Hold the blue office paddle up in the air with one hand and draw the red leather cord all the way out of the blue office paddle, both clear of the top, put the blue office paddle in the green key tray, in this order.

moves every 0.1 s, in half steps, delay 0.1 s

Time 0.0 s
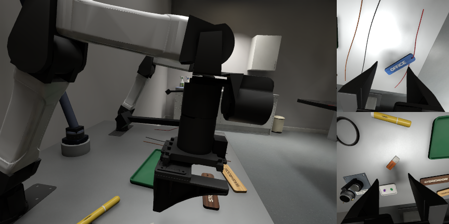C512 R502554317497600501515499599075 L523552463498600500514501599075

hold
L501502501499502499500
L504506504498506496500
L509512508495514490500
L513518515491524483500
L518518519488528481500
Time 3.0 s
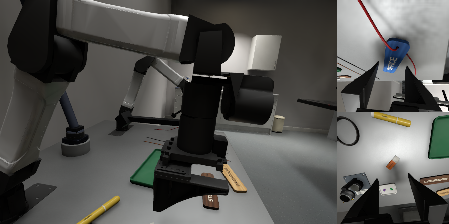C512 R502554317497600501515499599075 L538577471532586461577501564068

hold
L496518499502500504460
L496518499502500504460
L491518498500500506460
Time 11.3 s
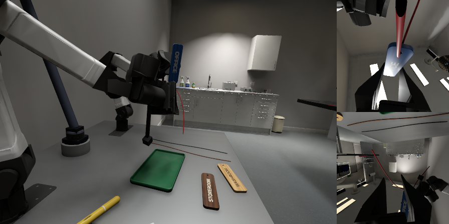C512 R508530397549518585414522546041 L507488419532461413594503533039

R543492545494498492500
R529506540
R520510529
R512506516
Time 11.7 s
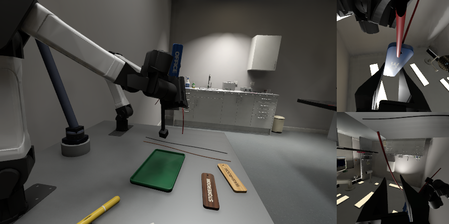C512 R516527404550518585415530544036 L507488419532461413594503533039

R508500510
hold
R503498506501500499464
hold
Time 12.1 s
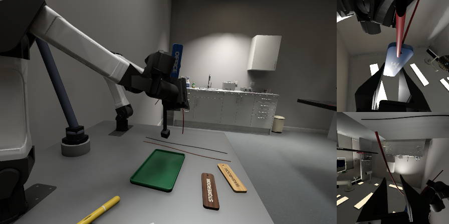C512 R518527406550518585415529543036 L507488419532461413594503533039

R504500504
hold
hold
hold
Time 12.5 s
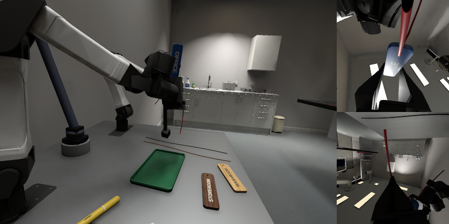C512 R518527406550517585415530543000 L507488419532461413594503533039

R499502499499500501500
R492502490 L499486501
R481500480497500503500 L499486504
R469496466497498503500 L499486507496496496500
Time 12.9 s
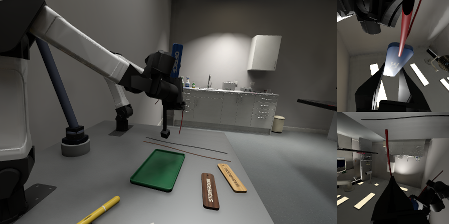C512 R517527405550518585415529543000 L507488419532461414594503534039

R458490448493500507500 L498488511
R450488439492500512500 L498490514497496497500
R443486432487500518500 L498492517500494497500
R438488428484500523500 L497494519
